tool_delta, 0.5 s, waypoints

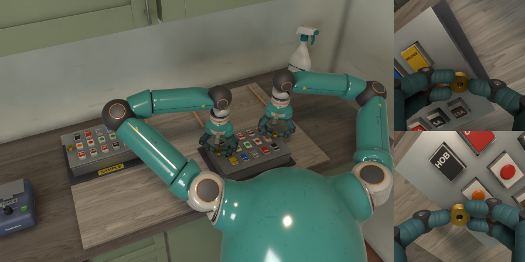R 251 888 972, -1 100 0, -95 -1 31, 16, tips 0 -18 130, 12 14 130, -12 15 131. L 47 880 884, 0 100 2, -98 -1 20, 15, tips 0 18 129, 12 -12 130, -12 -16 130. Base. Camera 1880, -2 66 75, 100 3 0

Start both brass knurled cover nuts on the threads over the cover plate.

R500500500500500500485t500504499i500495497m500492496 L501499503500500500485t500491496i500505498m500510496 B500500500
